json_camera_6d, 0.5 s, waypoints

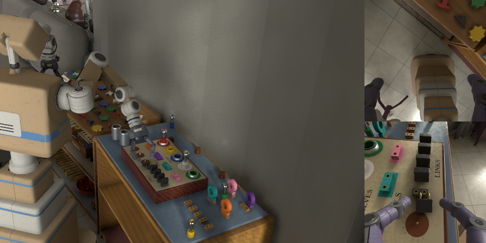R -163 160 1775, 30 94 -16, -86 19 -48, 44, tips 0 -31 146, 0 30 147. L -676 -184 2066, -6 89 46, 97 16 -18, 126, tips 0 75 146, 0 -74 147. Base. Camera 1079, 6 -89 -46
{"right": {"position": [-0.163, 0.160, 1.775], "rotation": [0.423, -0.282, -0.861, -0.855, 0.189, -0.482], "gripper": 0.044, "thumb": [0.000, -0.031, 0.146], "index": [0.000, 0.030, 0.147]}, "left": {"position": [-0.676, -0.184, 2.066], "rotation": [0.228, -0.433, 0.872, 0.972, 0.159, -0.175], "gripper": 0.126, "thumb": [0.000, 0.075, 0.146], "index": [0.000, -0.074, 0.147]}, "base": [0.000, 0.000, 0.000]}

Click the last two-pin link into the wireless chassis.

{"right": {"position": [-0.164, 0.184, 1.789], "rotation": [0.424, -0.281, -0.861, -0.855, 0.189, -0.482], "gripper": 0.027, "thumb": [0.000, -0.022, 0.146], "index": [0.000, 0.021, 0.147]}, "left": {"position": [-0.676, -0.184, 2.066], "rotation": [0.228, -0.433, 0.872, 0.971, 0.160, -0.175], "gripper": 0.126, "thumb": [0.000, 0.075, 0.146], "index": [0.000, -0.074, 0.147]}, "base": [0.000, 0.000, 0.000]}
